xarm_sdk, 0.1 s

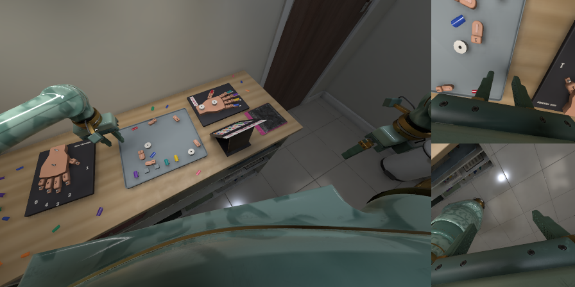R 236 -523 132, 0 0 -100, 0 -100 0, 110. L 492 309 68, 0 1 -100, -18 98 1, 36. Base. Camera 134 -14 548, 48 -10 -87, -21 -98 0
right.set_servo_cartesian([236.3, -522.6, 132.2, -180.0, 0.1, 0.0])
right.set_gripper_position(850)
left.set_servo_cartesian([491.5, 309.3, 68.3, 179.4, 0.3, -169.4])
left.set_gripper_position(279)
base.move(0.0, 0.0, 0.0)

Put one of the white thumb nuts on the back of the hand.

right.set_servo_cartesian([236.3, -522.7, 132.2, -179.9, 0.0, 0.0])
left.set_servo_cartesian([483.7, 248.6, 61.8, 179.9, 0.1, -169.0])
base.move(-0.1, 0.1, 0.0)
